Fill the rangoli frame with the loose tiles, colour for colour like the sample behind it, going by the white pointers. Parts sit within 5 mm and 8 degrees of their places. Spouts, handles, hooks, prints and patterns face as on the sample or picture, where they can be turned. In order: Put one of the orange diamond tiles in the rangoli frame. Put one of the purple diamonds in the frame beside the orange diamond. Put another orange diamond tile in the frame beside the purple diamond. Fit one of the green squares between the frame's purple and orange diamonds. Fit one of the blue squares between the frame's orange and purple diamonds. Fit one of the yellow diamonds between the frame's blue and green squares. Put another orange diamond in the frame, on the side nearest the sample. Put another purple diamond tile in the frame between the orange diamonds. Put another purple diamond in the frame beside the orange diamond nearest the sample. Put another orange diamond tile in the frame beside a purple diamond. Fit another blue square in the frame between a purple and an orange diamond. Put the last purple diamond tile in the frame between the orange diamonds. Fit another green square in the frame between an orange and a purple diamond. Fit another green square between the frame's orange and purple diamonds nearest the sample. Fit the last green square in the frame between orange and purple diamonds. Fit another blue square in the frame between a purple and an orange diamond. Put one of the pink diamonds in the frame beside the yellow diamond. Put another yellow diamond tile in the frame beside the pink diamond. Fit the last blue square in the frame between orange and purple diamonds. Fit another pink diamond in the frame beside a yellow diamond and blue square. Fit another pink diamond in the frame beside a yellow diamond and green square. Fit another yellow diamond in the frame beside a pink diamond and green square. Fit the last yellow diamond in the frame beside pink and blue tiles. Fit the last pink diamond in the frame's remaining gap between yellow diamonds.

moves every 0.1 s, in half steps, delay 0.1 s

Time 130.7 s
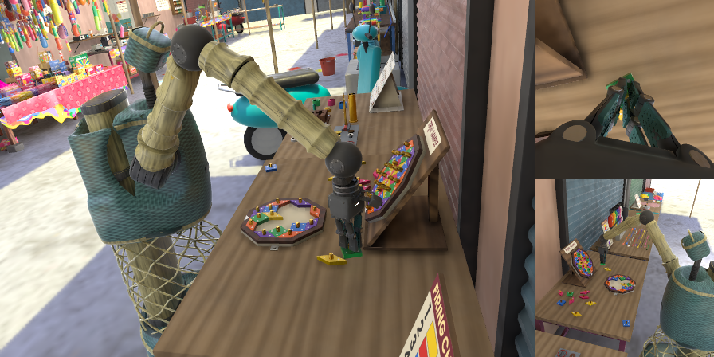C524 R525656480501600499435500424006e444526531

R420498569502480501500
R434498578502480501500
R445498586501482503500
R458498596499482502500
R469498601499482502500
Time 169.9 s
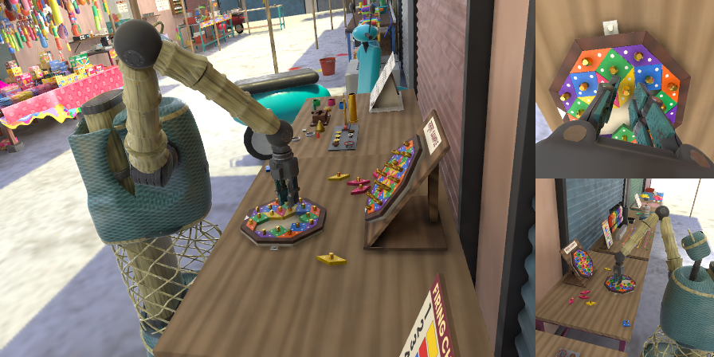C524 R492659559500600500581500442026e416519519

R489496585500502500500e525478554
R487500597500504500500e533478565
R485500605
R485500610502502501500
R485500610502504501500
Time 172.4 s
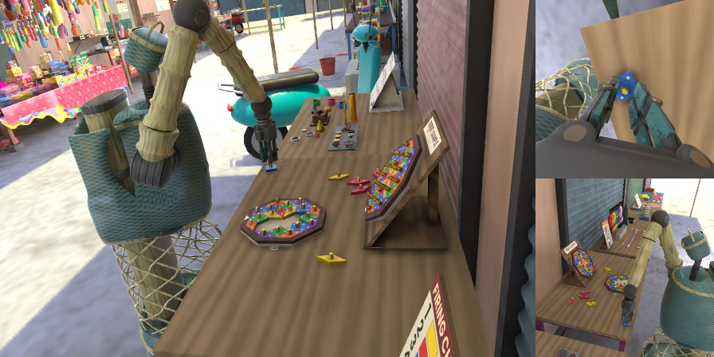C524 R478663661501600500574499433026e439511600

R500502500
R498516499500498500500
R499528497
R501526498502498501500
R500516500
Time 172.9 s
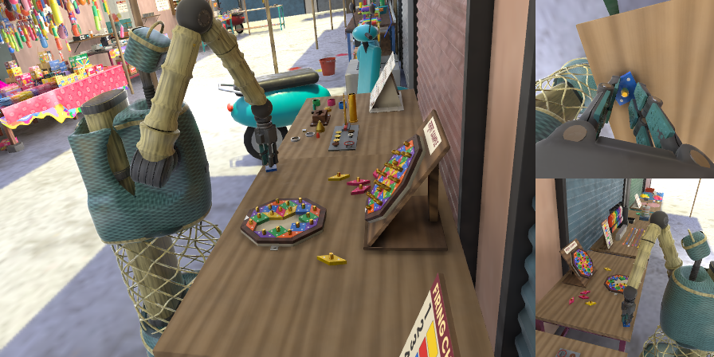C524 R478667661500600500575500434026e441513602

R498508499
hold
hold
R500500500500500500474
hold
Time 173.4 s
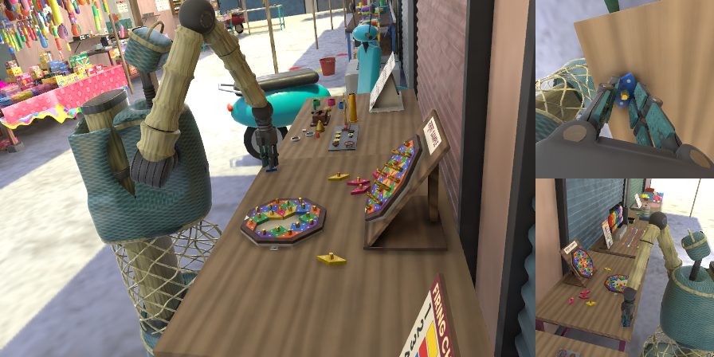C524 R478668661500600501575500434025e442513602

hold
hold
R500496500
R500480500
R501462498
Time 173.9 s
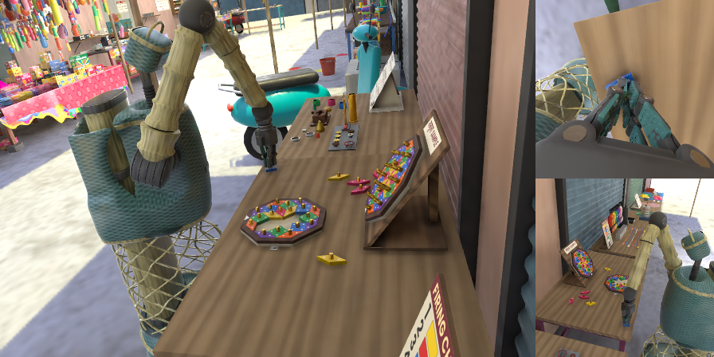C524 R478667661500600501575500434006e441512601

R503452481500502500500
R509452462499504502500
R515466438499506502500
R517482421498506499500
R517492409498506499500
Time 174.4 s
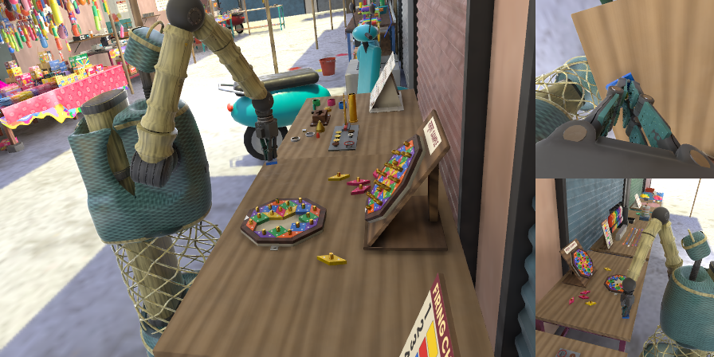C524 R480657648500600501573500432006e435508586

R516496402498506499500
R514500397498508499500
R512500396498508499500
R508500396498506499500
R505500396497506501500e475502428
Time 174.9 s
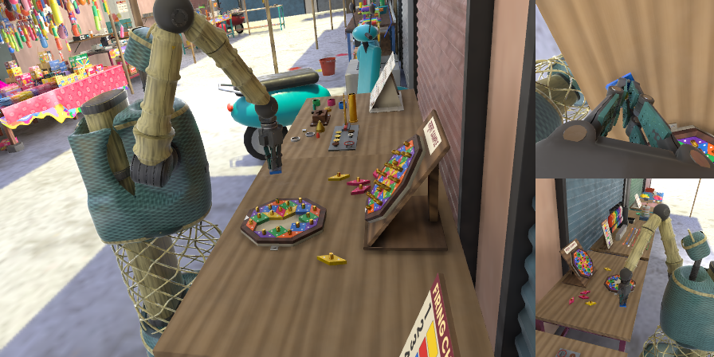C524 R484656621500600501568501427006e430507566

R503500397497508501500e471502430
R499500395498508499500e467500435
R495498395498506499500e460500438
R494498397498506499500e459502440
R492500396497508501500e456504443
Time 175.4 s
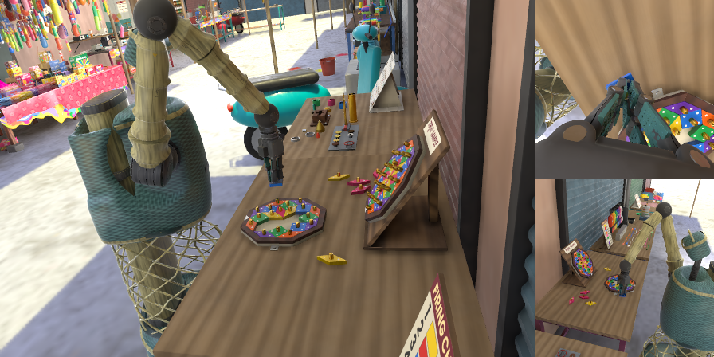C524 R483657592500600502564501423006e421508546

R488498399496508500500e454504446
R487498414496506500500e456504454
R487498430498504499500e463502467
R488498437498504499500e464518440
R489498449497504501500e470546391
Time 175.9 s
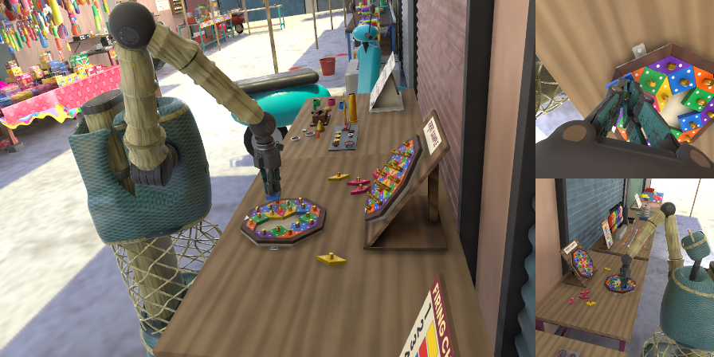C524 R479656570500600501559501419006e409511529

R491500461e476570367
R495500470e479578373
R495498475498502499500e479578389
R493498476e480578401
R493500476500502500500e481582408
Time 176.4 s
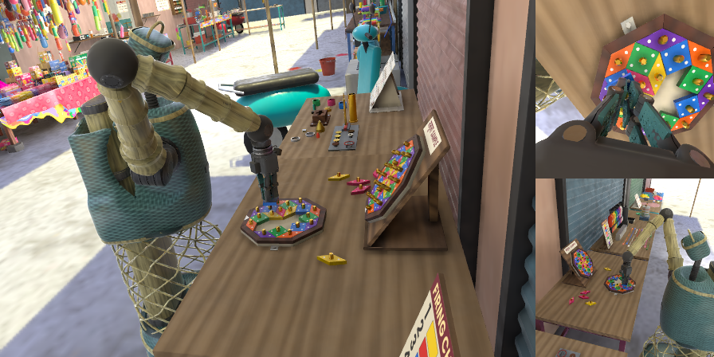C524 R477656561501600500558500418006e403532496

R493502474e482586415
R493500474499502502500e480590419
R489500469499504502500e475606414
R488500467e472622413
R488500462500502500500e472628421
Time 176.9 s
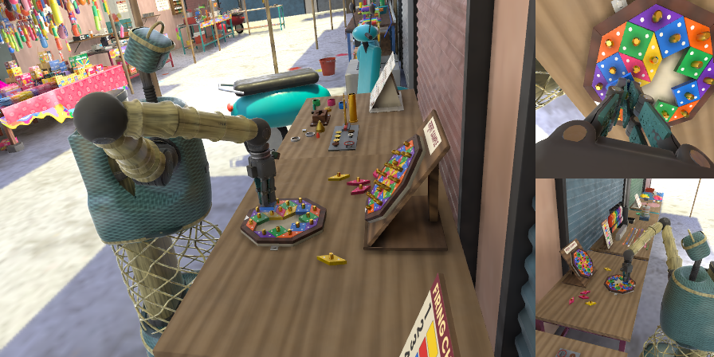C524 R475656553500600501556501417006e396560472

R487500464e472626433
R487500464497502501500e474624443
R485502460497504501500e473632452
R484504458499504502500e469640456
R482504457499504502500e472640467
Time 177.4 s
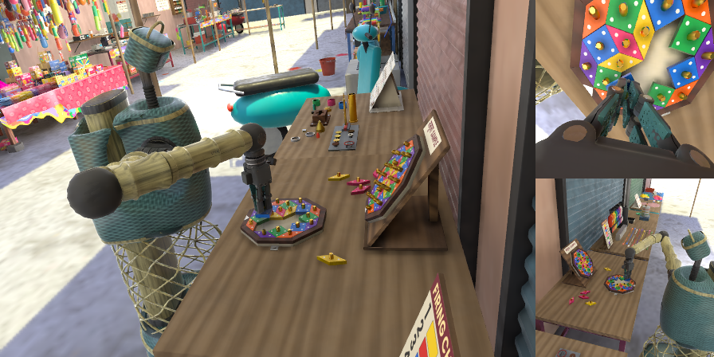C524 R472657542500600501553500415006e387599457

R485514465e479616480
R490524476497502501500e485580490
R494524490497502501500
R496516498
R499510502500500500500
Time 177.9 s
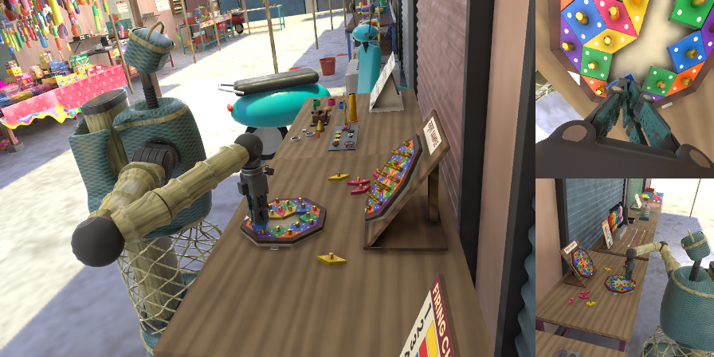C524 R469662536500600500551500414006e383619454

hold
R500502500
hold
hold
hold
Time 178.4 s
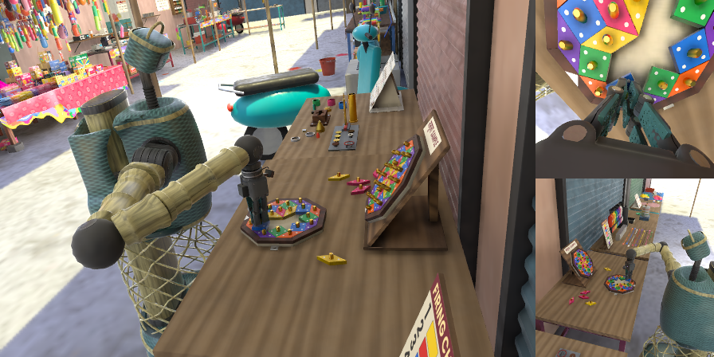C524 R469663536500600500551500414006e383620454

R503498504
R503500506500498500500e508488502
R503500506e506492501
Re504502500
R500498500
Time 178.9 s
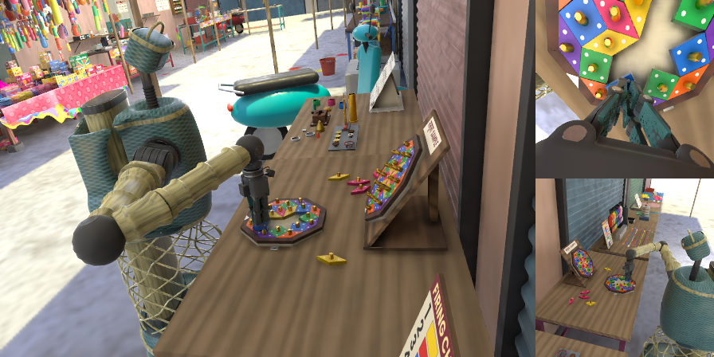C524 R470663537500600500552500415006e384618454

hold
hold
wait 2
R501500503
R503502504499498502500
R503506504
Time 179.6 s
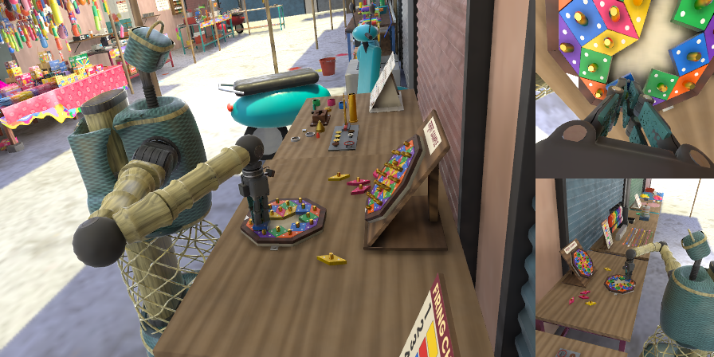C524 R470663537500600500552500415006e385617454

R501510503
R497510501
R496508498
R496508498e496520498
R497508501498500499510e499516497
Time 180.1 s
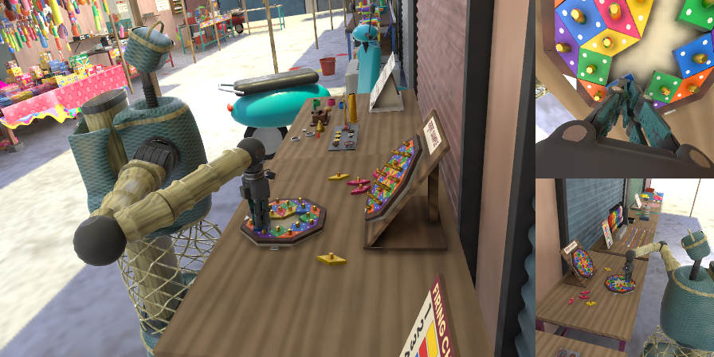C524 R470665537499600500553500415006e384620454

R497506501498500499509
R500502500500500500500
hold
R500496500
R499478502
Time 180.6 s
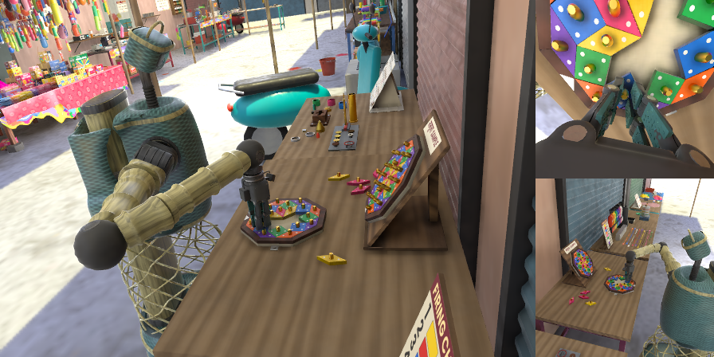C524 R470666537500600500553500415015e384621454

R503460504500500500511
R517458511
R533468520500502500500
R555482529
R571494538500504500500
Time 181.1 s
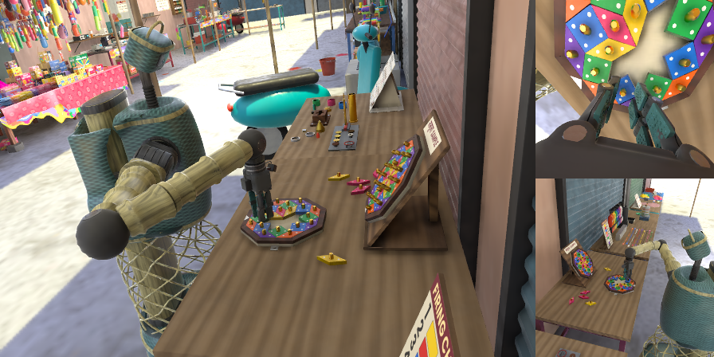C524 R475658539500600500552500415026e393606456

R582500546
R587502549500504500500
R590500548501504498500
R589500550501504498500
R589500550e592444553
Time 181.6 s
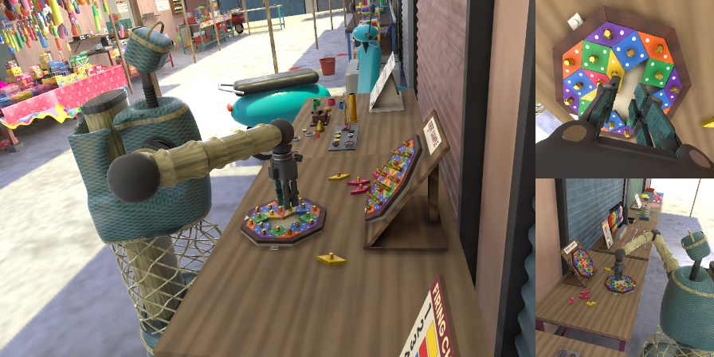C524 R497658551499600499549500413026e419580468

R589502550501504498500e589458554
R590502548e586466555
R590500548502504496500e583472558
R590500548e581476561
R590502548501504498500e579482560
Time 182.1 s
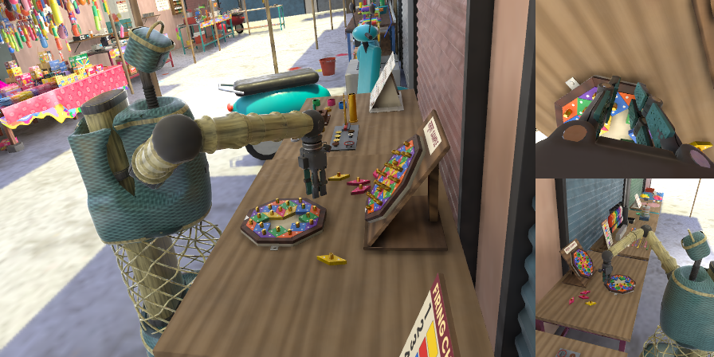C524 R522658564499600500546500411026e443570485

R590502548e578488562
R590502548499504497500e574494562
R587500546499504497500e569498562
R581500543501504498500e562500558
R569502537501504498500e552504551
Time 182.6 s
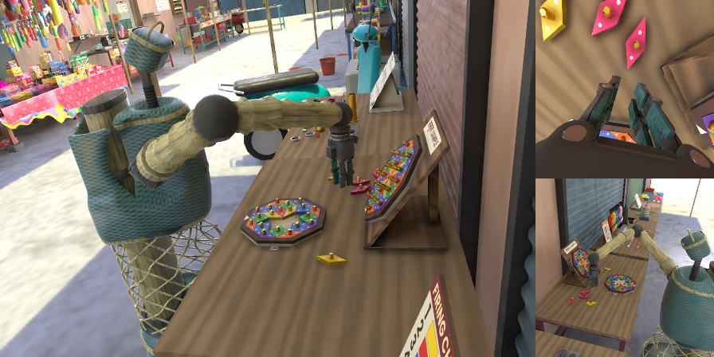C524 R546658577499600499543500410026e463568502

R557504530501504498500e541506542
R537512520e529508527
R521522511e519510515
R509522505e511510506
R504512502e504508500
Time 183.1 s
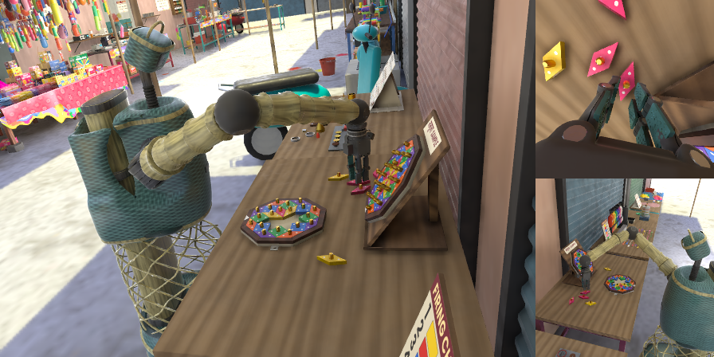C524 R557662583499600500541500409026e471571509

R500502500
hold
hold
R500500500
R500502500
R500514500
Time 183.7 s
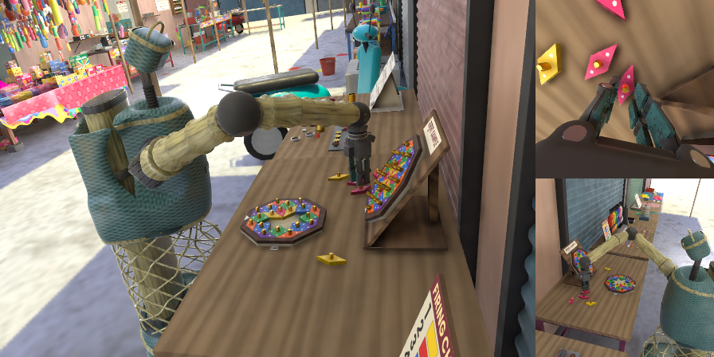C524 R558663583500600500541500409026e471571509

R502528501500498500500
R502526501
R500516500
R497506501
hold
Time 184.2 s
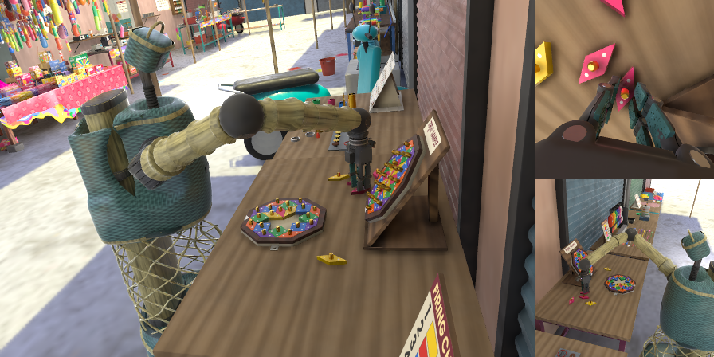C524 R558668583500600500542500409026e472573509

R500500500
R500500500500500500474
hold
hold
hold
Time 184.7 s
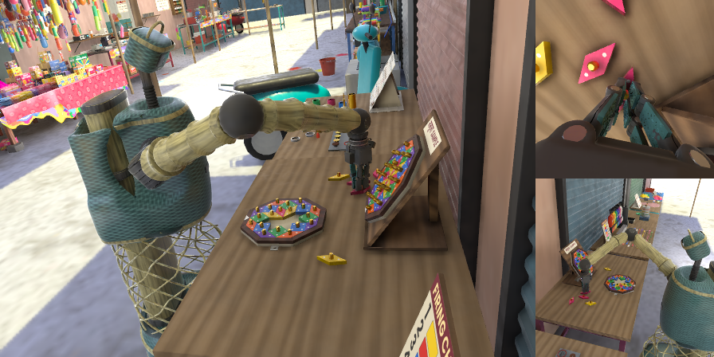C524 R558668583500600500542500409006e472573509

R500496500
R500480500
R498460499e488488496
R485450494498502499500e478482486
R468452483498506499500
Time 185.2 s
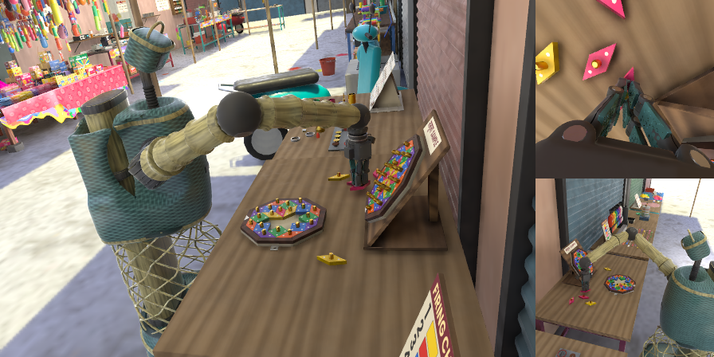C524 R556661582500600500541500409006e470570508

R447464472500508500500
R430482461502508501500
R420492455499510502500e434498440
R414498452499510502500e431504438
R413498451499510502500e426506438
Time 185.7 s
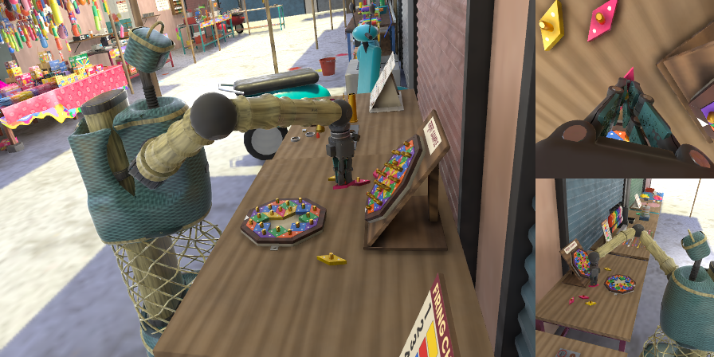C524 R538656572501600500534500406006e453567494

R411498450499510502500e424508439
R411498450499510502500e421514440
R411498450499510502500e418520441
R411500450499510502500e416528442
R413500451499510502500e416534444
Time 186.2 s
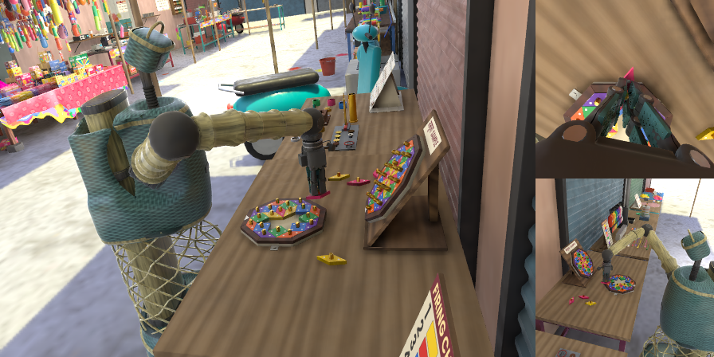C524 R513656558501600500524500403006e430572476

R422500459499510502500e424538451
R435504465499510502500
R456516477499508502500
R474524486
R488524493499502502500
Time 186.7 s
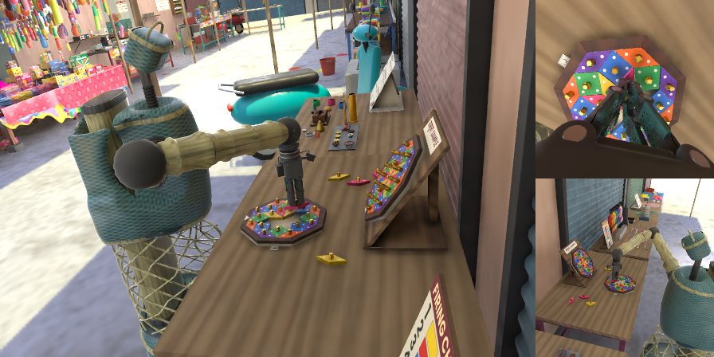C524 R498659550501600500517500402006e415581467

R496518498
R500510500
R499504502
R499502502
hold
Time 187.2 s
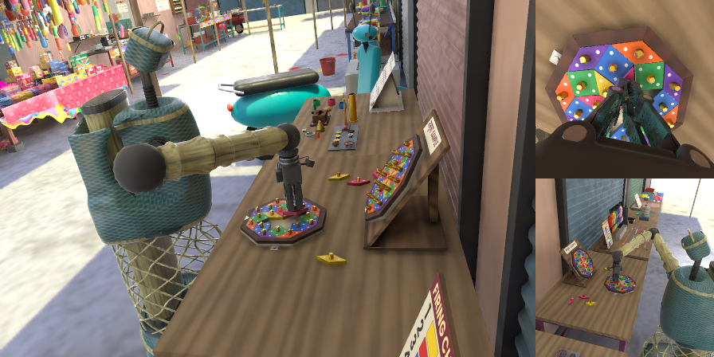C524 R498662550500600500517500401006e415582466

hold
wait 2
R501500498500498500500
R501504498
R501508498
R500508500
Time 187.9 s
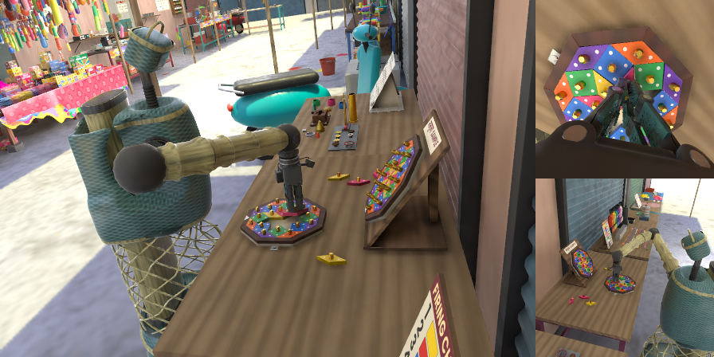C524 R498663549500600500518500402006e415582466

R501508503
R503510504
R503510504
R501508503500500500510
R500504504500502500509
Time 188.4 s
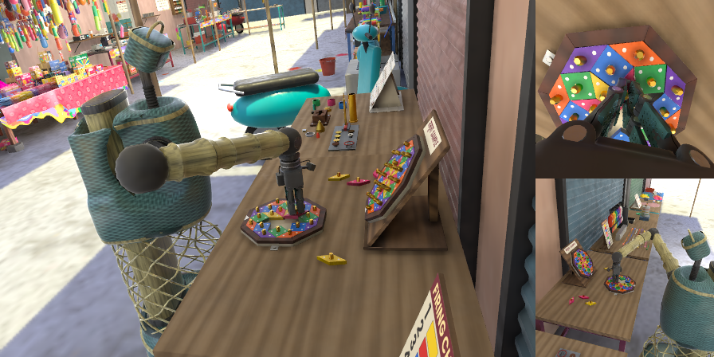C524 R498666549500600500518500402006e416582467

hold
R500500500
R498496499
R500478500
R503462504500500500511e495494502
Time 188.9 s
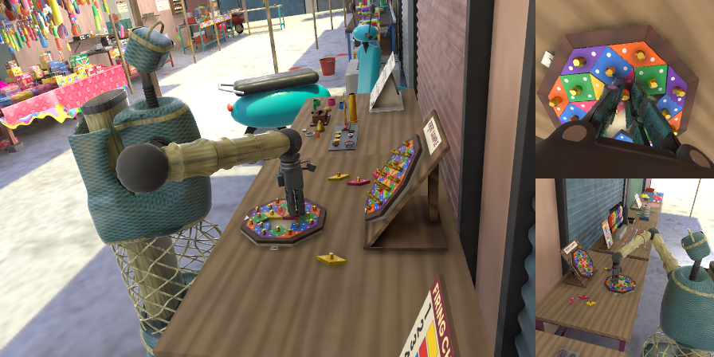C524 R498665549500600500517500401015e416582467

R515460515
R529470527500504500500
R549484540500508500500
R561494551500508500500
R571500558500510500500e587460558
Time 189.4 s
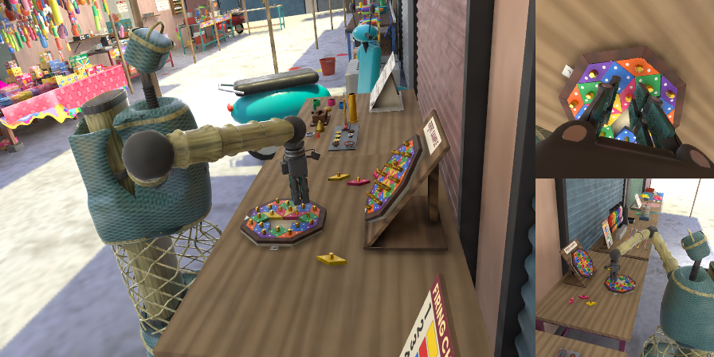C524 R506658556500600500513500401026e427572475

R577502564500510500500e590466561
R578502566500508500500e587470567
R580500567501510498500e582476568
R581500566501510498500e579482569
R579502565501510498500e576486570
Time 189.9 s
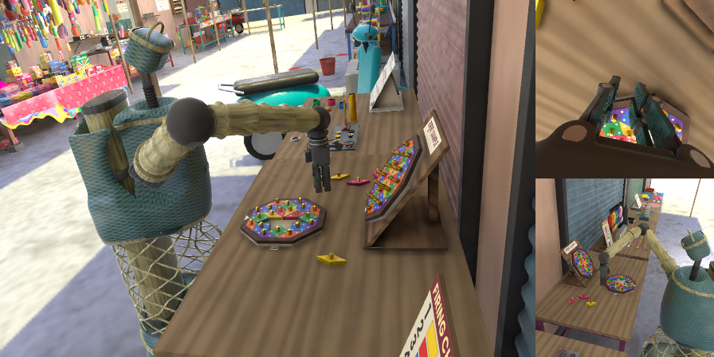C524 R527658573499600499504499400026e451564494

R579502565501510498500e574492569
R579500565501508498500e570496569
R575502563501508498500e564500570
R573502559501510498500e559504568
R563500552501510498500e549506558
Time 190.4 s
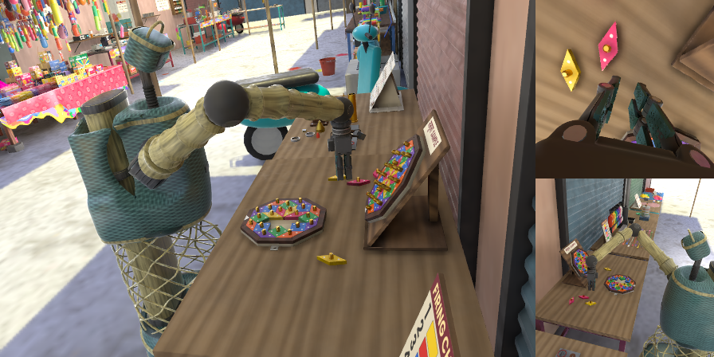C524 R549658590499600500496499400026e470563514

R550502542501508498500e538506547
R532514526501506498500e527508530
R519522515501506498500e518510517
R509520505e510508507
R502514501e504506502
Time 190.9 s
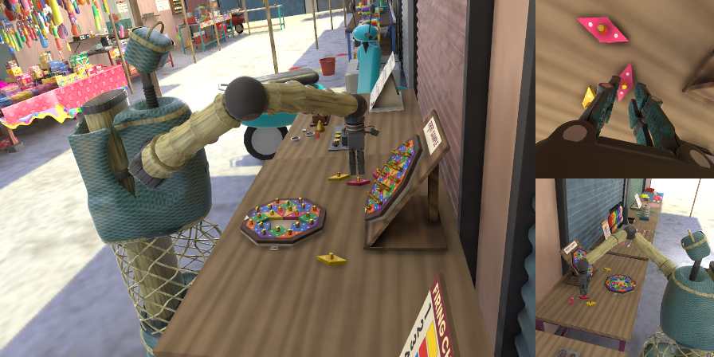C524 R559661599499600500489500401026e477566522

Re501502498
hold
hold
hold
R500516500498498499500
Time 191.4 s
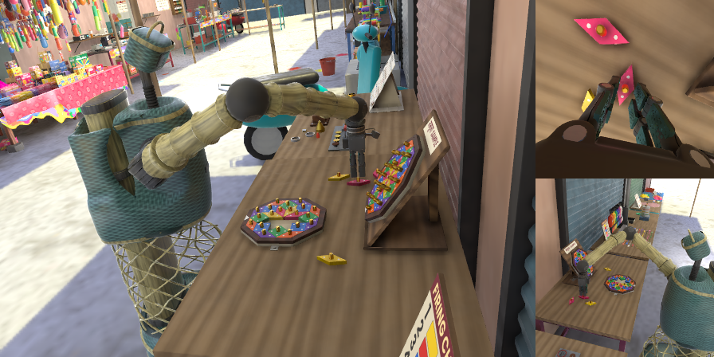C524 R559662599500600500489500401026e477566522

R500530500498496499500
R499528502
R497516501500498500500
R497506501
hold
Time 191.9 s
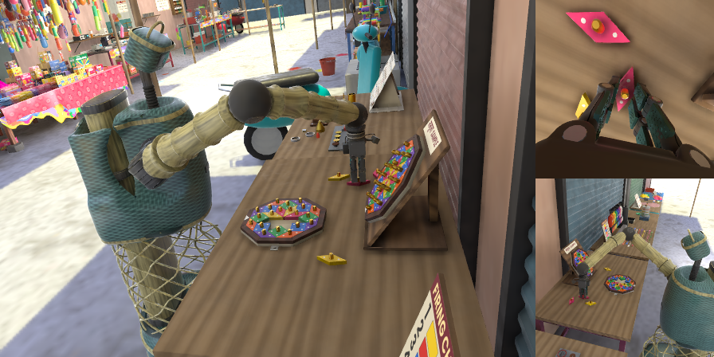C524 R559668598500600499491499400026e478567522

R502500501500500500474
hold
hold
hold
R499496502
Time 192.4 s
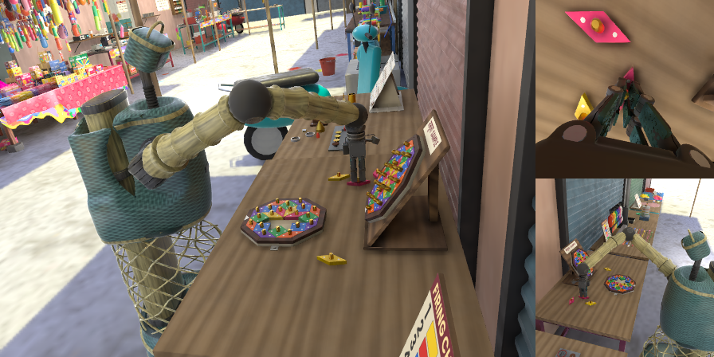C524 R559668598500600500491500400006e478567522

R499480502e494498494
R496462498e489490492
R483452489500498500500e476480481
R467452478500496500500e464476470
R446466465500496500500e453482452
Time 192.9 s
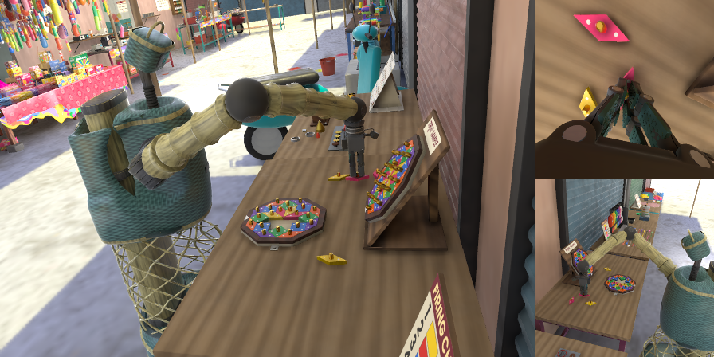C524 R556660597500600500492500400006e473564518

R430482454499494502500e443486440
R418494445499492502500e436492432
R410498443499492502500e430498427
R408498442499494502500e426500427
R409498440501494503500e423506427
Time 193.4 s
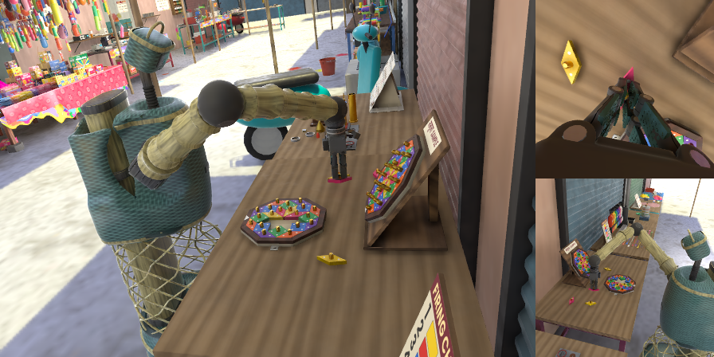C524 R535656583501600500499500400006e455562499

R409498440501492503500e420514426
R408498440499492502500e416520428
R409498440499494502500e414524432
R409498440499494502500e410532432
R409498440499494502500e407542432
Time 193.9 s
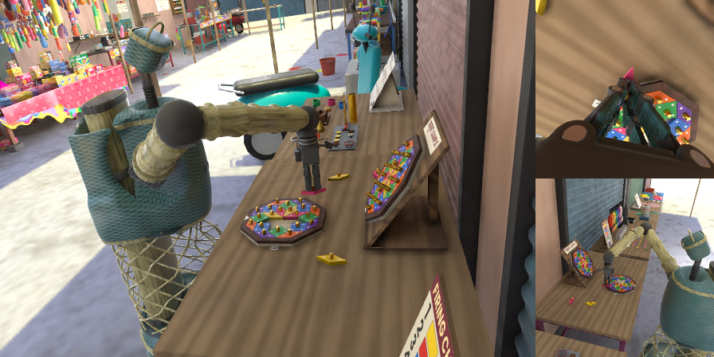C524 R510656567501600500505500400006e431568479

R408498440499494502500e403552435
R408498440499492502500e400564438
R408500442498492504500e400576440
R421502449498494504500e412582449
R435506456499494502500
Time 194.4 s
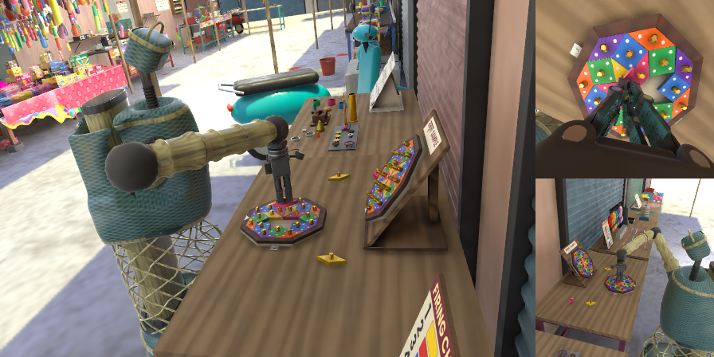C524 R486656551501600500512500401006e404588462

R455514469
R473524483497496501500
R489522494
R496516498499500502500
R498510499
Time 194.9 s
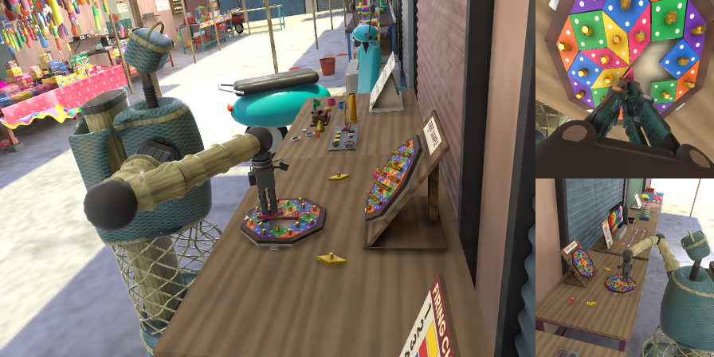C524 R477661546500600500516500401006e396598457

R500506500
hold
hold
hold
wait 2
R501502503
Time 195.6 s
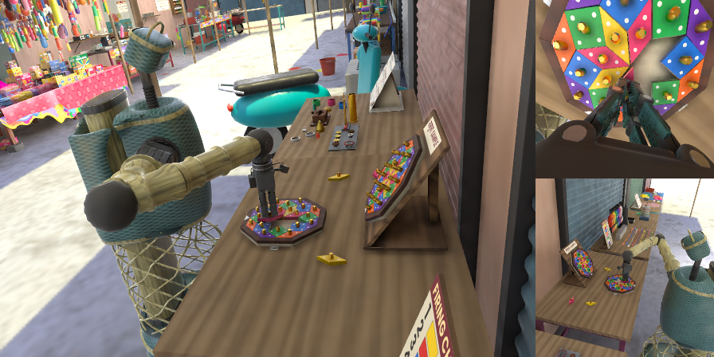C524 R477662545500600500515500401006e396599457

R501506503500498500500
R499508502
R499510502
R497510501
R495508502500498500500
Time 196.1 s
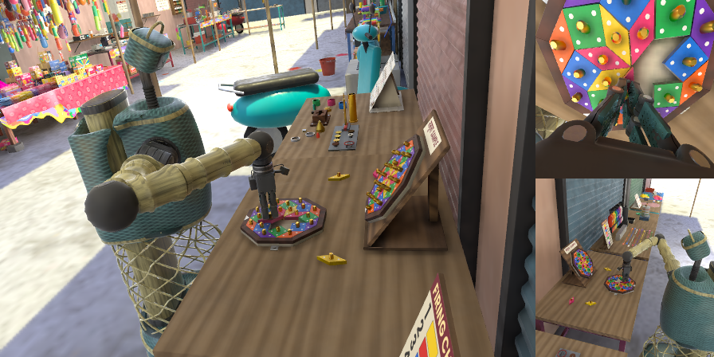C524 R477665546500600500516500401006e396599457

R495508502
R496508503500500500510
R499506502500500500509
hold
hold
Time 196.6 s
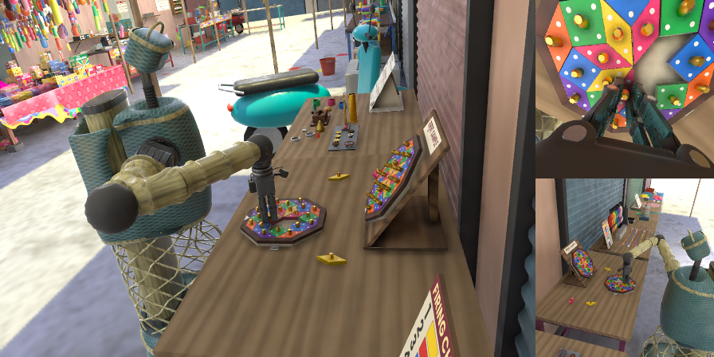C524 R476666546500600500517500401015e396600457

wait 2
R501478503
R503460499500500500511
R510458485500506500500
R522466467500512500500
R537482447500518500500
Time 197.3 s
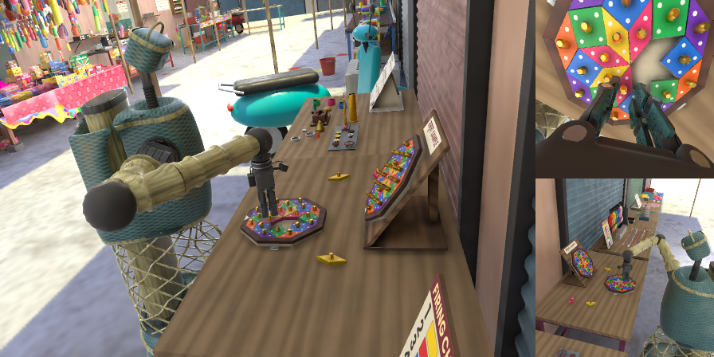C524 R478659543500600500514500401026e394600457

R550494431498522499500
R557500419497524501500
R560500412498524499500
R564500409498524499500
R564500409498524499500e509502500
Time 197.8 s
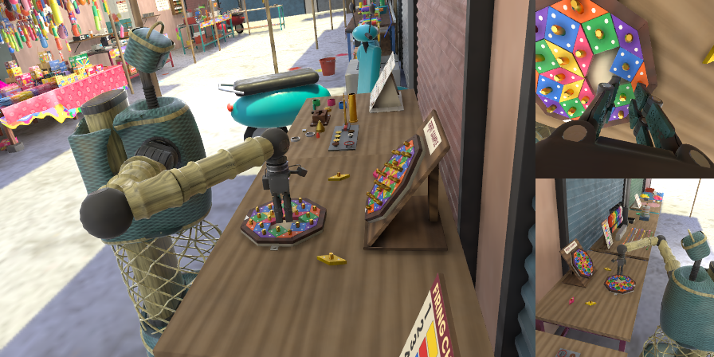C524 R492658523500600500493500400026e393603456

R563500411498524499500
R561500410498524499500
R560500412498524499500
R558500420498524499500
R550500431496522498500
